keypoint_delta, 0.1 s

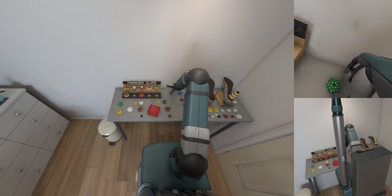R 258 771 690, -17 98 8, 40 0 92, 36, tips 15 11 113, 15 82 114, 7 44 74. Base. Camera 802, 0 79 61, 100 0 0

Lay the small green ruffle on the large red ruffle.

R496512501503500506497500494t500505494i501495494m500500500 B500500500
